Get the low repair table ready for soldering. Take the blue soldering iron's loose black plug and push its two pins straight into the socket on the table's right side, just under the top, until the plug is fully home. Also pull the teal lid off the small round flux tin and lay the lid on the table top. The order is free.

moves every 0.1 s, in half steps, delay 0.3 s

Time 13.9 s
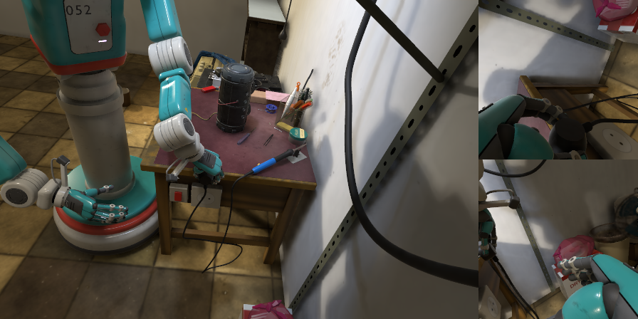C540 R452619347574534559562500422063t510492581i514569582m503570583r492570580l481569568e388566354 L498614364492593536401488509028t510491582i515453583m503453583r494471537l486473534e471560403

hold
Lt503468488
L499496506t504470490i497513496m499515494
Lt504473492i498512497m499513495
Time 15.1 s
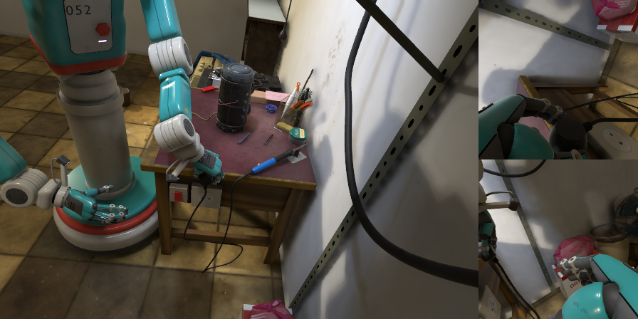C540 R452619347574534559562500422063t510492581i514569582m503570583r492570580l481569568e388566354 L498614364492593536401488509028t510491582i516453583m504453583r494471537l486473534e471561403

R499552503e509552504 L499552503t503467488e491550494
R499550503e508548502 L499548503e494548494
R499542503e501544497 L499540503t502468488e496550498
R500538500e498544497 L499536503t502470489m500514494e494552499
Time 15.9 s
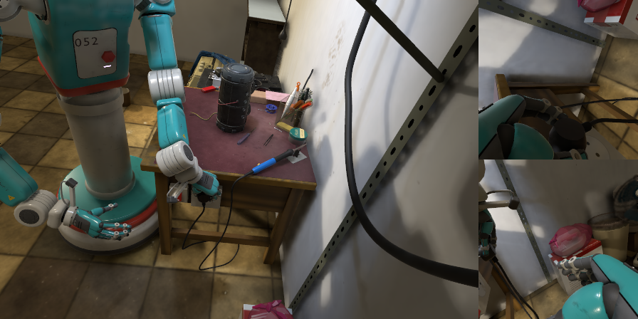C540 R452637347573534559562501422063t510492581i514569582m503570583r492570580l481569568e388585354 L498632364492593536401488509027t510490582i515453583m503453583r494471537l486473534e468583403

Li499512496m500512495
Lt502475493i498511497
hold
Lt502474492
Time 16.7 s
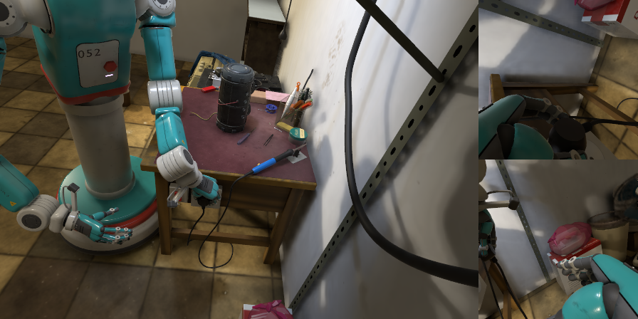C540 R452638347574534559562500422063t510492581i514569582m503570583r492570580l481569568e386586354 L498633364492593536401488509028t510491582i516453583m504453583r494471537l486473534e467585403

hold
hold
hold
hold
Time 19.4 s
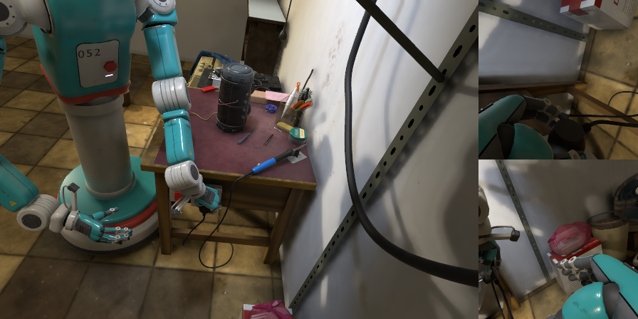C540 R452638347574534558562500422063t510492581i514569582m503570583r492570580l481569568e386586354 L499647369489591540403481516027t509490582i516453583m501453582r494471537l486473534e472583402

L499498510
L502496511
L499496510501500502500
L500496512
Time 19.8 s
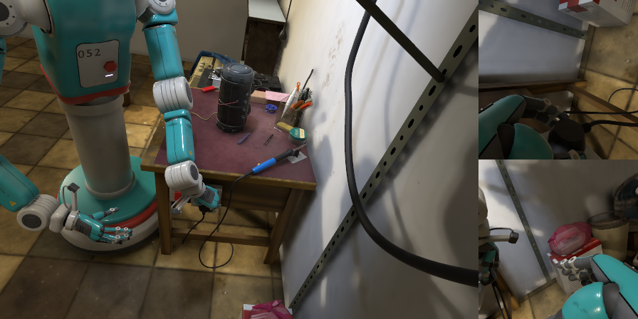C540 R452638347574534558562500422063t510492581i514569582m503570583r492570580l481569568e386586354 L499647370489590542403481516027t509491582i516453583m501454582r494471537l486473534e473583403

L500498512
L499498513
L499498513
L500498500
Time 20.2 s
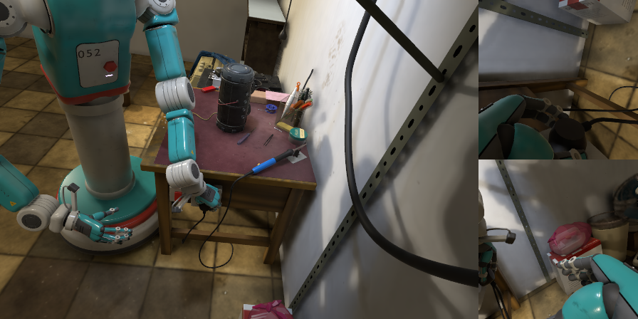C540 R452638347574534558562500422063t510492581i514569582m503570583r492570580l481569568e386586354 L499647371488590542403480516027t511490582i516453583m501454582r494471537l486473534e473584405

Lt500466486m502517492
hold
hold
hold
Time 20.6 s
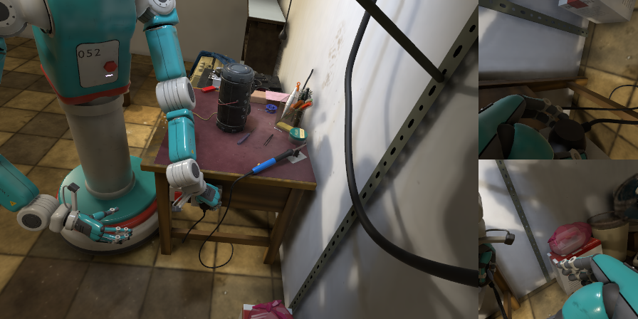C540 R452638347574534559562500422063t510492581i514569582m503570583r492570580l481569568e386586354 L499647372488590542403480516027t509491582i515454583m501454582r494471537l486473534e473584405

L498496501m501516493
L499496503
L499498506
L500498507
L501498509502500499500
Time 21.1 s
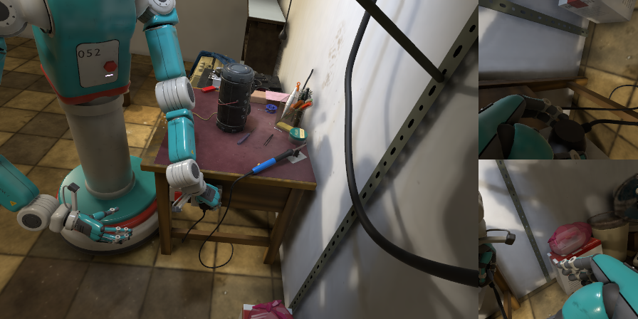C540 R452638347574534559562500422063t510492581i514569582m503570583r492570580l481569568e386586354 L499647372488590542403480516027t509491582i516454583m502454582r494471537l486473534e473584405

L500498512
L500498512503500501500
L500498512
L500498512503500501500
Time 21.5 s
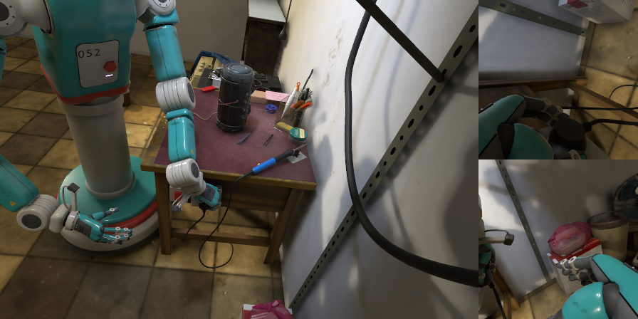C540 R452638347574534558562500422063t510492581i514569582m503570583r492570580l481569568e386586354 L499647372489590543403480516027t510491582i516454583m503454582r494471537l486473534e473585406

L499500513
L499500513i497518493m501516493
L499498513503500501500
L499500513
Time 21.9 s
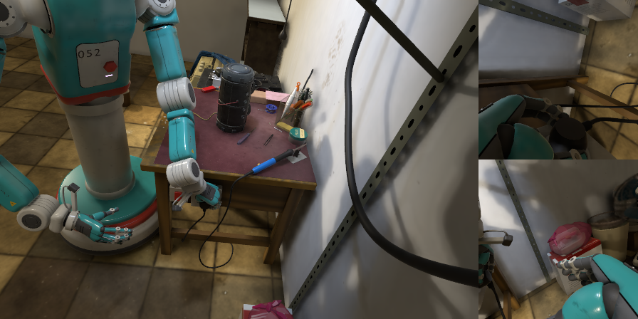C540 R452638347574534559562500422063t510492581i514569582m503570583r492570580l481569568e386586354 L499647373488589544403480515027t511491582i516454583m503454582r494471537l486473534e474585407

L499500513t498466486i498518494m498514495
hold
hold
hold
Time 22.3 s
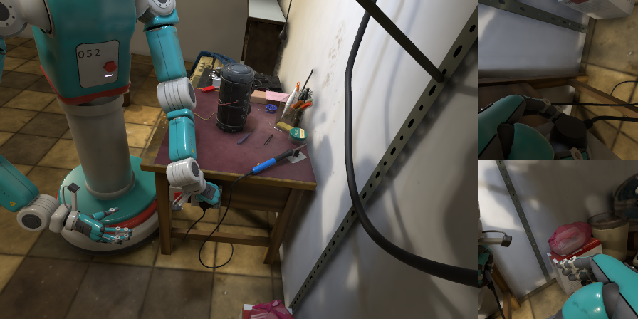C540 R452638347574534559562500422063t510492581i514569582m503570583r492570580l481569568e386586354 L499647374488589544403480515027t512491582i515453583m507453582r494471537l486473534e474585407

Lm498516494
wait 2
L499500503t497478494i499512497m499510497
L499500498t499496500i500502500m500502500
L499500498t500502500i500498500m500498500
Lt501503500i500496500m500496500
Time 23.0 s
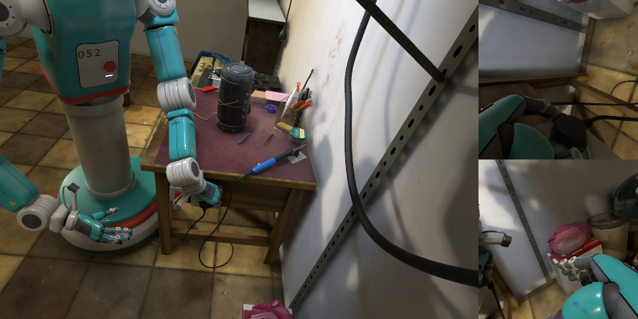C540 R452638347574534559562500422063t510492581i514569582m503570583r492570580l481569568e386586354 L499647374488589544403480515027t512490582i515453583m506453583r494471537l486472534e474585407

L499496498t501506499i500492500m500492500r500500501l500500501
L498496494496500500500t500507499i500492500m499491500r500500502
L497494488493500500500t499503500m499494500r500501504l500501503
L496494486490500499500t498499501m499498500r500501502l501502503
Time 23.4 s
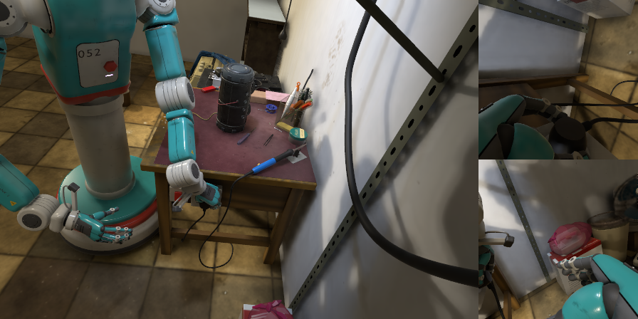C540 R452638347573534559562500422063t510492581i514569582m503570583r492570580l481569568e386586354 L499647373488588545403479515034t512494582i515450583m506450583r494471537l486472534e473584405

L496494486490500499500m499500500r500502503l500501503e507492493
L496494486491500501500t499497500i501500500l500501503
L499492487493500500500r500501502l500500501
L497494492494500502500r500500502l500500501
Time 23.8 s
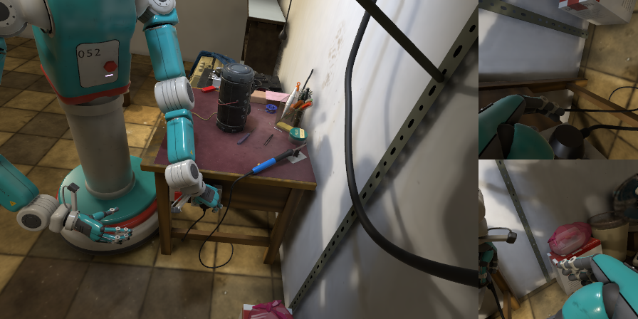C540 R452638347574534558562500422063t510492581i514569582m503570583r492570580l481569568e386586354 L499647370488591540403480516045t511498582i515443583m505443583r494473541l486474537e473584404

L499496498
hold
hold
Lt500494500i500505500m500506500
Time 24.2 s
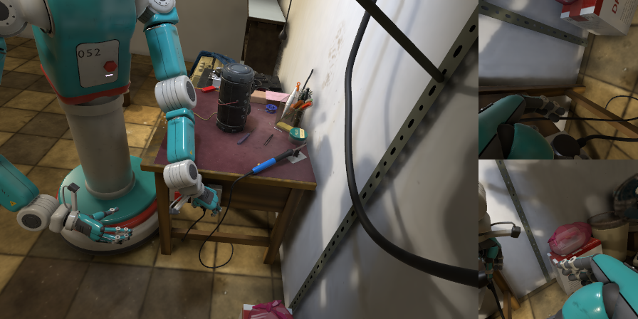C540 R452638347574534559562500422063t510492581i514569582m503570583r492570580l481569568e387586354 L498646367488592536403481517042t510495582i516443583m504443583r494474543l486474539e474583403

Lt500488500i500511500m500512500
Lt500488500i500511500m500512500
Lt500489500i500513500m500513500
Lt500491500i500507500m500506500
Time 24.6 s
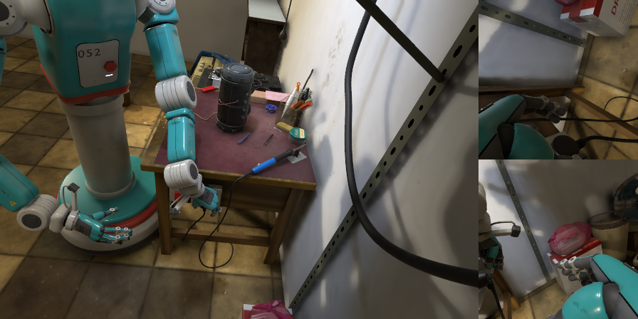C540 R452638347574534559562500422063t510492581i514569582m503570583r492570580l481569568e387586354 L498646367488593536403480517031t510490582i516448583m504449583r494474544l486474539e474583403

Lt500496500i500507499m500506499
Lt500497499i499502499m500502499
Lt501492497i499506498m499506498r500500499
Lt500498500i500501500m500501500r499500500
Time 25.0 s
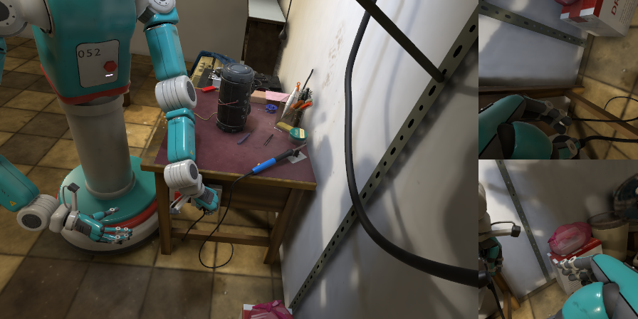C540 R452638347574534559562500422063t510492581i514569582m503570583r492570580l481569568e387586354 L498646367488593536403480517008t510478582i516460583m504460583r494474544l486474539e474583403

Lt501492497i499504499m500504498r500500499
Lt502483492i498508497m500508496r500500498l501500498
Lt499503501i500498501m500498501r500499500l501500500
Lm500496502r500500501
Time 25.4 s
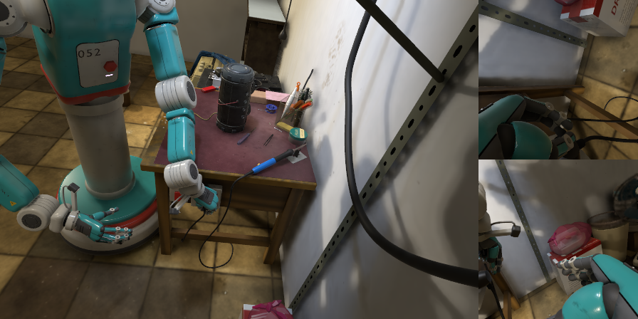C540 R452638347574534559562500422063t510492581i514569582m503570583r492570580l481569568e387586354 L498646367488593536403480517000t511473581i515464582m504464582r493474543l486474539e474583403

Ll500500501
L500498507502500499500
L500500512504500500500
L499500513504500500500
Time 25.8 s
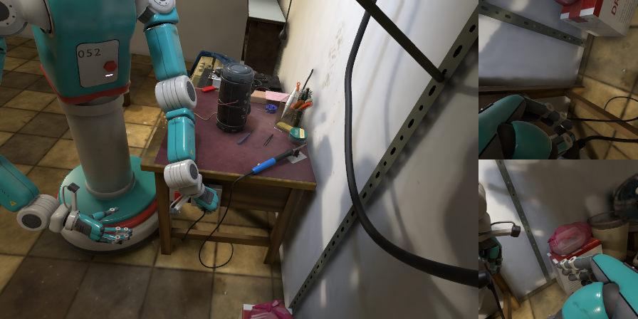C540 R452638347574534559562500422063t510492581i514569582m503570583r492570580l481569568e387586354 L498646367488593536403480517003t510475582i515462583m505463582r494474543l486474539e474583403

L499498513504500500500
L500498514504500500500
L501498516504500500500
L499498517504500500500
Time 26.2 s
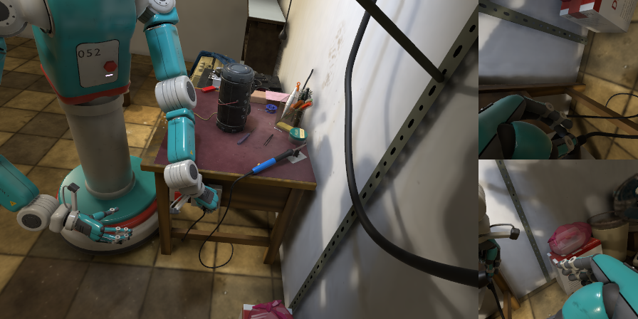C540 R452638347574534559562500422063t510492581i514569582m503570583r492570580l481569568e386586354 L498646368488592538403480517004t510476582i515462583m505462583r494474544l486474539e474583403

L500500519504500500500m498502500
L501502521504498500500
L502502522504498500500m497505499
L502502525t499502501
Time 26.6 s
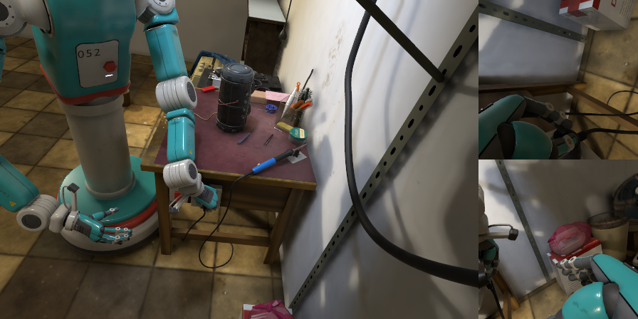C540 R452638347574534558562500422063t510492581i514569582m503570583r492570580l481569568e386586354 L498646369489591540403480517005t511475582i515462583m506459583r494474544l486474539e474584405

L500498504500500500500t498502501m496507499
L502500503503498501500t497503501m496508498
hold
L499500510t500500499m498507497
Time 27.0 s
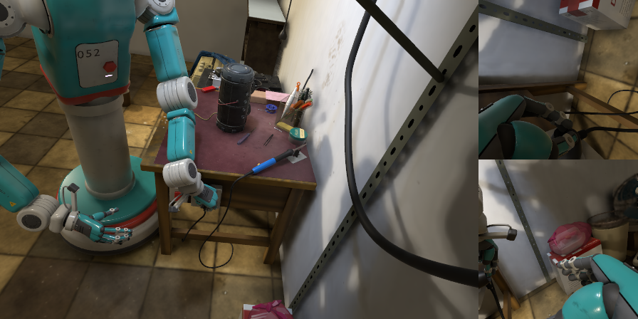C540 R452639347574534559562500422063t510492581i514569582m503570583r492570580l481569568e386586354 L498646369489591540404480518005t511475582i515462583m506459584r494474544l486474539e474584405

Lt501500500m498507497
Lm498508497
L499500510
L499502506504498500500m499509496
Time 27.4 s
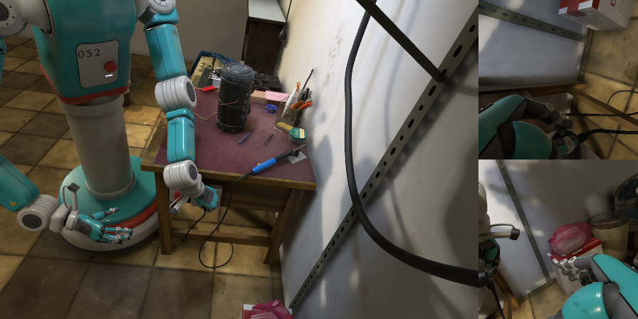C540 R452638347574534559562500422063t510492581i514569582m503570583r492570580l481569568e386586354 L498646368489591541404480517005t510476582i515462583m504460584r494474544l486474539e474583403

L500500500t500499500
L497498495
R501498502 L497492492m500502499e480460451
L500490496m501496502e485468462
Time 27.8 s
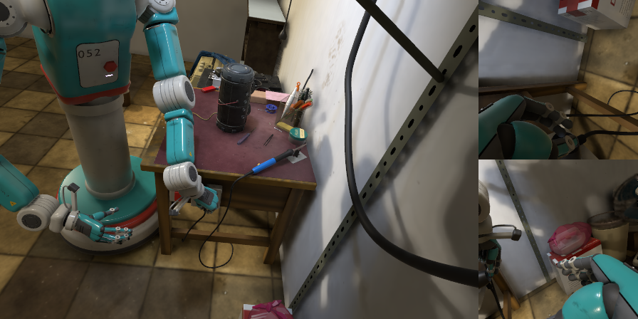C540 R452638347574534558562500422063t510492581i514569582m503570583r492570580l481569568e386586354 L499647368489590542403480517003t510477582i515462583m503466581r494474544l486474539e472581400

Lm501494503
Lm501495502
hold
L497496507
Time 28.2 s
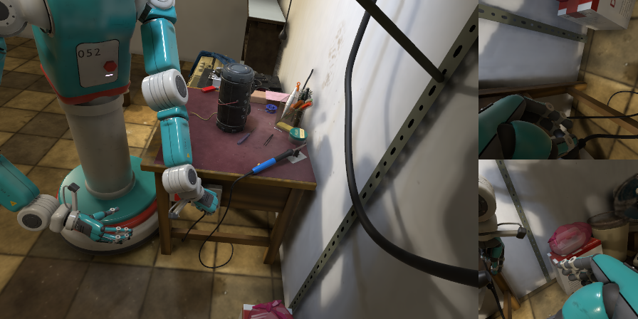C540 R452638347574534559562500422063t510492581i514569582m503570583r492570580l481569568e387586354 L499646366489590542403480516003t510476582i515462583m503465582r494474544l486474539e470575392

L496498512
L497500514
hold
hold
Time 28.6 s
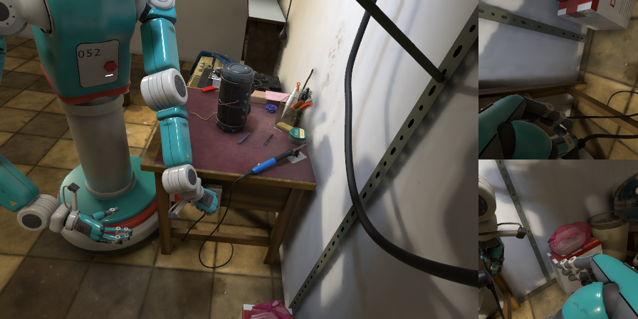C540 R452638347574534558562500422063t510492581i514569582m503570583r492570580l481569568e387586354 L498646367489590543403480516004t510476582i515462583m504462583r494474544l486474539e468573391

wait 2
L498498504
L496500500498500501500
L493502500497500502500e513524525
L493502500497500502500e515530535
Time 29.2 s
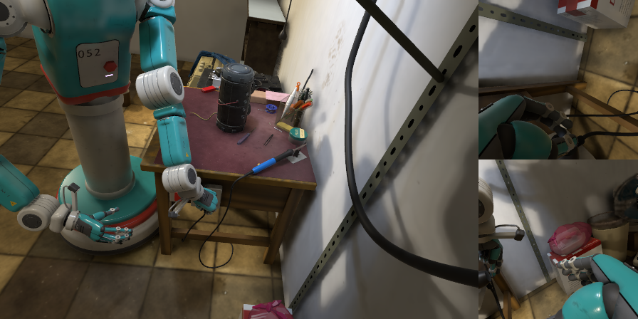C540 R452638347574534558562500422063t510492581i514569582m503570583r492570580l481569568e387586354 L498647367489590542403480516004t510476582i515462583m504462583r494474544l486474539e468573390

L495498503496500500500e516534540
L495494508494500499500e514530541
L498490511494500499500e511524536
L498490508e507516526
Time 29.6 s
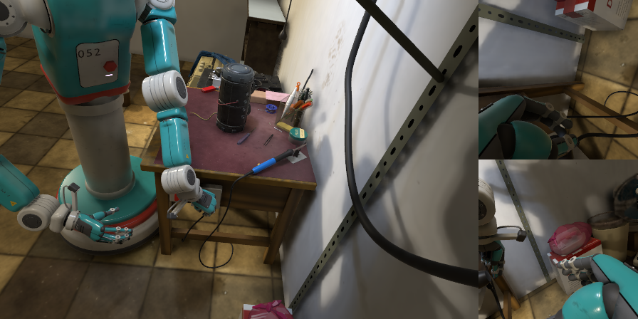C540 R452638347574534559562500422063t510492581i514569582m503570583r492570580l481569568e386586354 L497648366488590541404479517004t510476582i515462583m504462583r494474544l486474539e471579397

L499492506497500499500
hold
hold
hold
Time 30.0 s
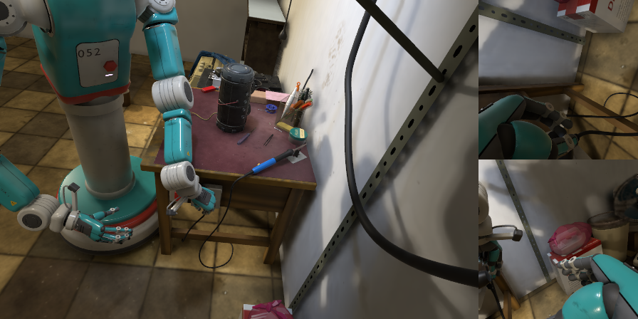C540 R452638347574534559562500422063t510492581i514569582m503570583r492570580l481569568e387586354 L497647368488592538403480517004t510476582i515462583m504462583r494474544l486474539e473583403

L503498508
L504496517
L504496517
L502498518
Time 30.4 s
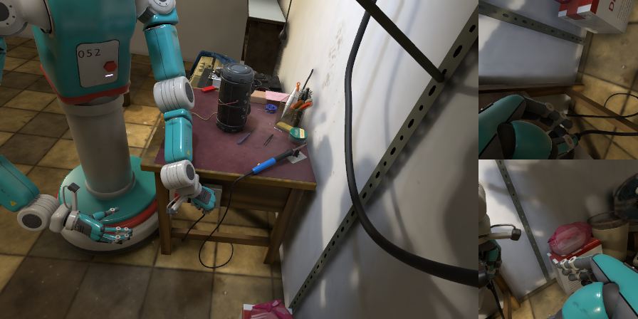C540 R452638347574534558562500422063t510492581i514569582m503570583r492570580l481569568e387586354 L497647368488592538403481517004t510476582i515462583m504462583r494474544l486474539e473584404

L502500518
L502500518m499501500
L503500519
L504502521t499501500m498502500
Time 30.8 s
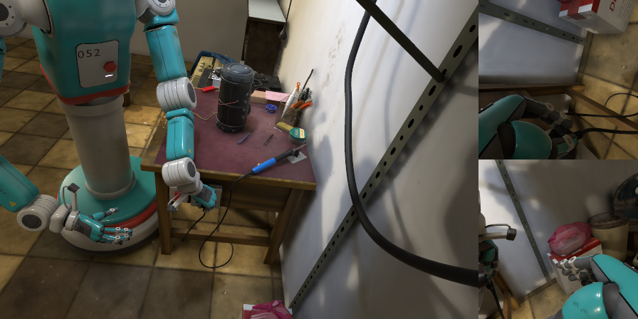C540 R452639347574534558562500422063t510492581i514569582m503570583r492570580l481569568e386586354 L497646369488592537404481518004t510476582i515462583m506461583r494474544l486474539e474585407

L504502521
Lm497503500
Lt497501500m496504499
R498498501 L501502516m496507498
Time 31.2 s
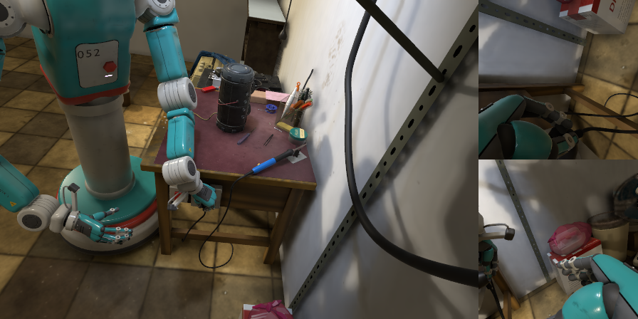C540 R452639347574534559562500422063t510492581i514569582m503570583r492570580l481569568e386586354 L497646369488592536404481518004t511475582i515462583m507460583r494474544l486474539e474586408

L500502519m496508497
Lt497502500m496509497
L501502521m496510496
Lm496511496
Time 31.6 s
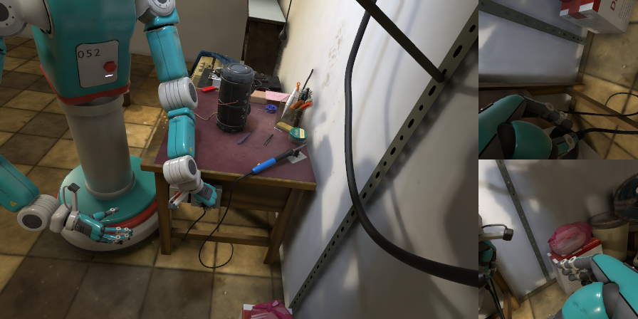C540 R452639347574534559562500422063t510492581i514569582m503570583r492570580l481569568e386586354 L497646370488592536404481519006t511475582i515462583m506457584r494474544l486474539e474586409

Lm497512495
Lm497513495
Lt497501500m497514494
hold
Lm497515493
Lm497516493
L499496503500500500500
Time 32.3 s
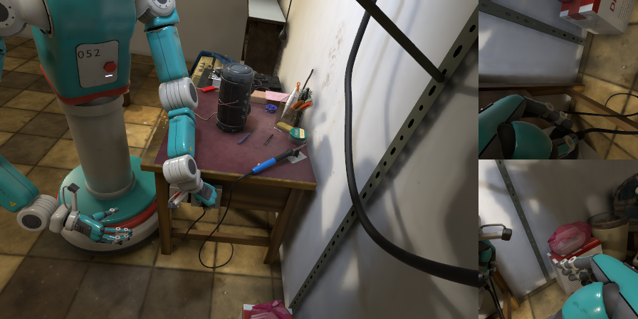C540 R452639347574534558562500422063t510492581i514569582m503570583r492570580l481569568e386586354 L497646370489593536404481519006t510476582i515462583m506458584r494474544l486474539e475586410

L500498507t497501500m498517492
L501498516504496500500t500501500
L501498516509494499500t502499500m502514492
R499496503 L500494507t502500500i500499500m501513492
L501482497503494498500m501512493
L504466491498492497500t501501500i500499500m501506496
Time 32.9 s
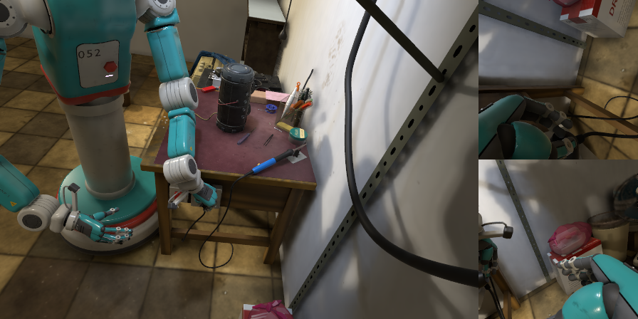C540 R452639347574534559562500422063t510492581i514569582m503570583r492570580l481569568e386586354 L498646369489593535404481519005t508477582i515462583m503462583r494474544l486474539e474586408

L508442486493488493500t500504500i500496500m499491503
L512420490491482489500t500501500i500498500m500488505
L515406493487478487500t500506500i500494500m500484505
L516402495486476485500t500503500i500497500m502491503
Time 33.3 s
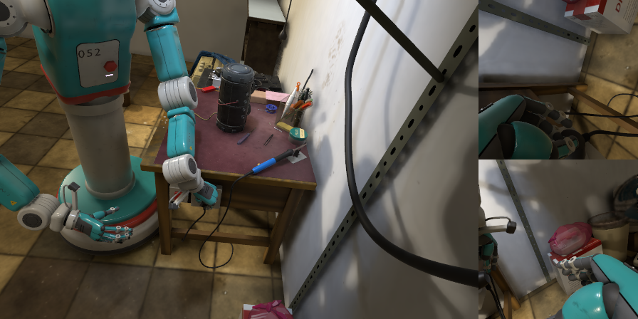C540 R452638348573534559562500422063t510492581i514569582m503570583r492570580l481569568e386586354 L498641368489593535403483514001t510478582i515461583m503472577r494474544l486474539e475585408

L515404498486476485500t500507500i500493500m501490501
L517404496487476487500t500503500i500497500m501495501
L514416496488480489500t500506500i500494500m500494500e500490481
L510434496491486489500e472500475
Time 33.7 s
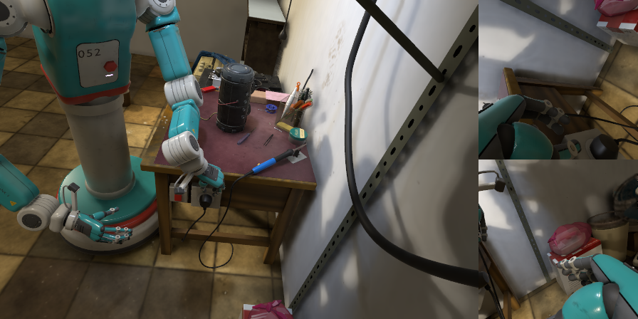C540 R452638347574534558562500422063t510492581i514569582m503570583r492570580l481569568e386586354 L502621365493597525400493500017t510483582i515456583m504456582r494474544l486474539e479584410

L504460500494490494500e468504480
L502484503e484502489
hold
hold
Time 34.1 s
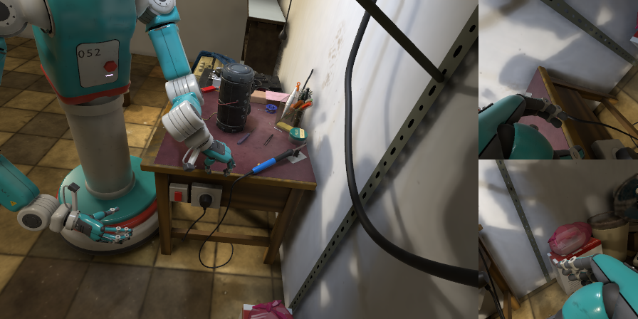C540 R452638347574534558562500422063t510492581i514569582m503570583r492570580l481569568e386586354 L504606364498599517401500488028t510488582i515450583m504450583r494474544l486474539e477584407

hold
hold
L501500502
L500500500
L500500500
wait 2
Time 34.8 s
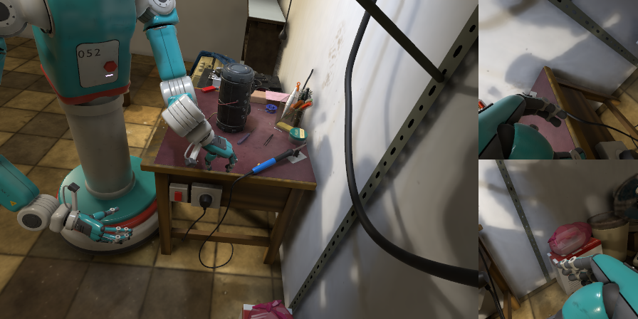C540 R452638347574534558562500422063t510492581i514569582m503570583r492570580l481569568e386586354 L505605364498599516401501486030t510489582i515449583m504449583r494474544l486474539e475584406

hold
L509498504496494498500
L531494508486478493500
L560492516471460485500e506498501
L586490531459442476500e505500504
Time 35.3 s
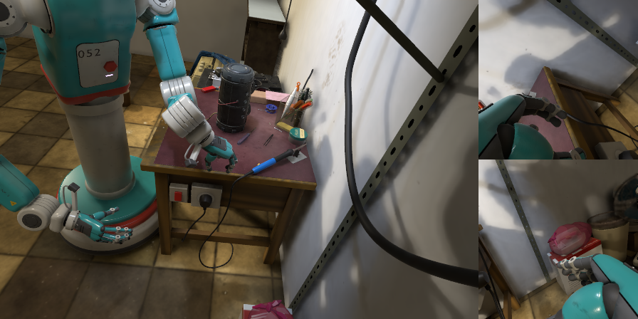C540 R452638347574534558562500422063t510492581i514569582m503570583r492570580l481569568e386586354 L505605364498599516401501485030t510489582i515449583m504449583r494474544l486474539e475584406

L608488550451426467500e510500508
L621488574449416461500e514500510
L621490601450412456500e512500511
L611494621454412454500e510502512
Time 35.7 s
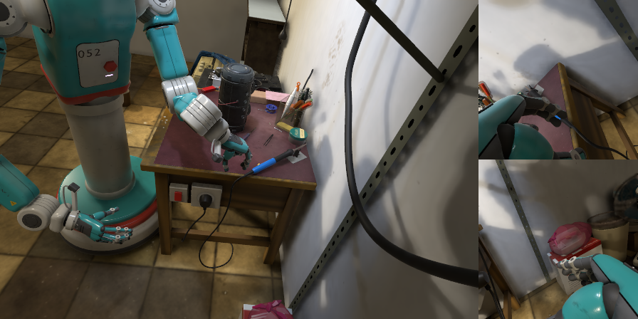C540 R452638347574534558562500422063t510492581i514569582m503570583r492570580l481569568e386586354 L517603366507600498409505459030t510489582i515449583m504449583r494474544l486474539e476584407

L593498631459416455500e511502514
L572502627468426457500e510502512
L550502615475440461500e508500512
L531504594483456470500e506500510
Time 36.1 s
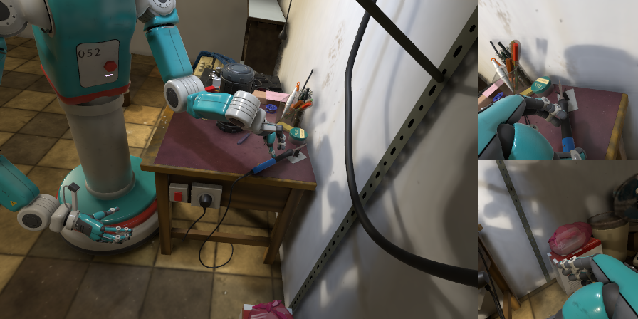C540 R452638347574534559562500422063t510492581i514569582m503570583r492570580l481569568e386586354 L543601385545587479453503412030t510489582i515449583m504449583r494474544l486474539e478585410

L517504563491470482500e506500506
L505502530496486490500e504500502
L499498510
hold
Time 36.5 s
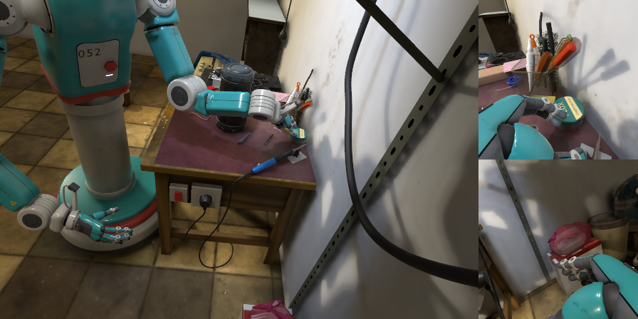C540 R452638347574534559562500422063t510492581i514569582m503570583r492570580l481569568e386586354 L556602411574566492497490401030t510489582i515449583m504449583r494474544l486474539e480585413

hold
hold
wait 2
L497498499
hold
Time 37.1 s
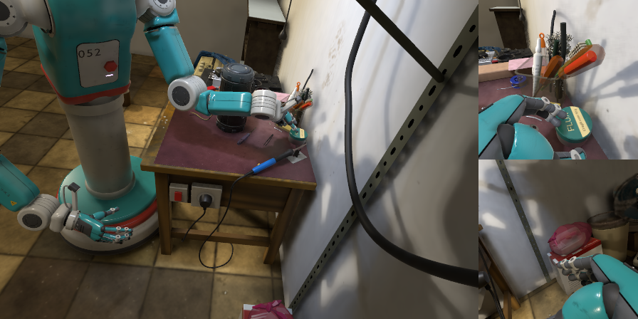C540 R452638347574534558562500422063t510492581i514569582m503570583r492570580l481569568e386586354 L556602413576564494501489401030t510489582i515449583m504449583r494474544l486474539e480585413

hold
L499500503
L507504507501500497500
L518510513501500494500
L525518517502500492500e526494522
L529524519504500491500e529492524
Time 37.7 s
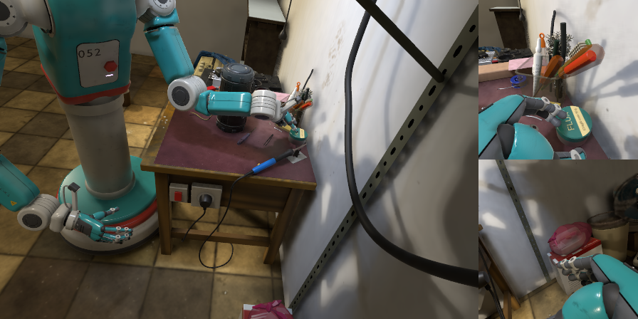C540 R452638347574534558562500422063t510492581i514569582m503570583r492570580l481569568e386586354 L556602413577564494501490401030t510489582i515449583m504449583r494474544l486474539e480585413

L521524515
L510518505501500497500
L503512501
L500508500
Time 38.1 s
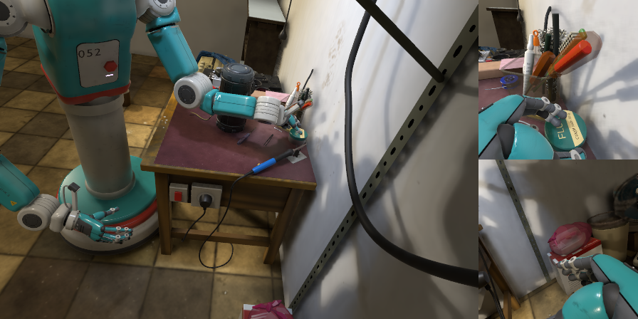C540 R452638347574534558562500422063t510492581i514569582m503570583r492570580l481569568e386586354 L561605416580560495500491400030t510489582i515449583m504449583r494474544l486474539e484585417

hold
hold
hold
L499502503
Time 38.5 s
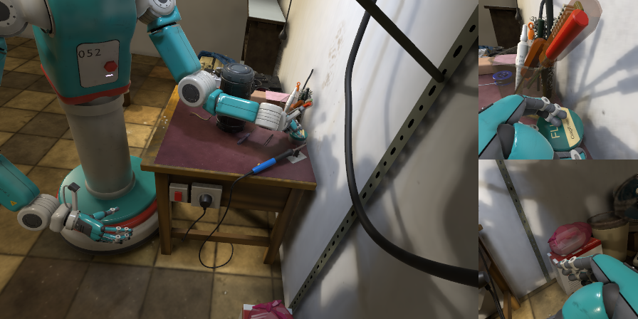C540 R452638347574534558562500422063t510492581i514569582m503570583r492570580l481569568e386586354 L563609417581559495500492400030t510489582i515449583m504449582r494474544l486474539e485584417

Lm500499501
hold
L498502501
L494502499
L491502496
L485502495m498498501
L482502495m498499501
